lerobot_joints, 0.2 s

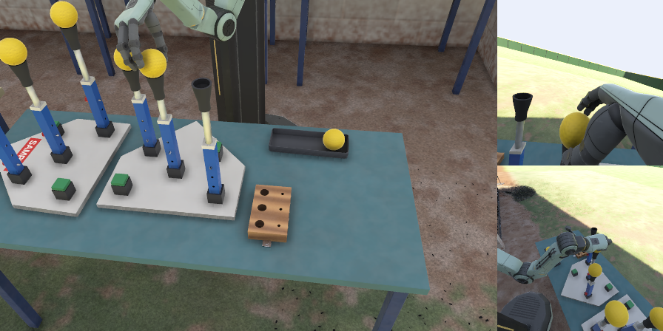R joints 84 36 106 31 -86 6, 305 -643 438, 50 -15 -85, 32 -88 35, 85, tips 20 4 149, 31 108 150, 8 108 150, -13 48 79. Torso joints 626. Base. Camera 1193 -1075 991, -54 46 -71, 67 74 -3
{"j1.pos": 83.8, "j2.pos": 36.4, "j3.pos": 106.1, "j4.pos": 31.3, "j5.pos": -86.4, "j6.pos": 5.6, "grip.pos": 74, "thumb_x.pos": 19.7, "thumb_y.pos": 3.8, "thumb_z.pos": 148.6, "index_x.pos": 31.2, "index_y.pos": 108.1, "index_z.pos": 149.7, "middle_x.pos": 8.3, "middle_y.pos": 107.9, "middle_z.pos": 150.1, "ring_x.pos": -13.2, "ring_y.pos": 48.2, "ring_z.pos": 79.3, "t1.pos": 626.1, "forward.pos": 0.0, "left.pos": 0.0, "turn_left.pos": 0.0}

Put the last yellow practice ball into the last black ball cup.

{"j1.pos": 84.6, "j2.pos": 37.4, "j3.pos": 106.8, "j4.pos": 31.9, "j5.pos": -88.1, "j6.pos": 6.1, "grip.pos": 76, "thumb_x.pos": 19.7, "thumb_y.pos": 1.8, "thumb_z.pos": 148.6, "index_x.pos": 31.2, "index_y.pos": 110.1, "index_z.pos": 149.7, "middle_x.pos": 8.3, "middle_y.pos": 110.9, "middle_z.pos": 150.1, "ring_x.pos": -13.3, "ring_y.pos": 48.2, "ring_z.pos": 79.2, "t1.pos": 626.2, "forward.pos": -0.2, "left.pos": 0.0, "turn_left.pos": 0.0}
